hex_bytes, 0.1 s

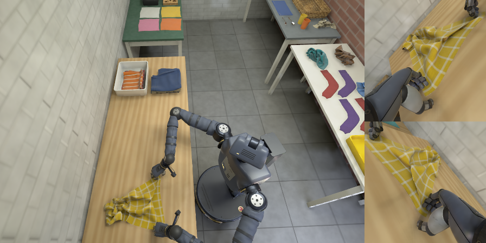R -172 1407 413, 4 100 2, -89 4 -45, 35, tips 15 22 125, 21 72 125, 4 71 125, -13 72 122, -28 74 110. L -130 1406 85, 5 100 -2, 97 -5 -24, 36, tips 15 -22 125, 21 -73 126, 3 -72 126, -13 -72 122, -27 -74 110. Base. Camera 1423, -1 85 53, 100 1 0

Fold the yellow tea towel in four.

800800800800800800A37800800800800800800800800800800800800800800800800800800800800800A288008008008008008008008008008008008008008008006888027DA
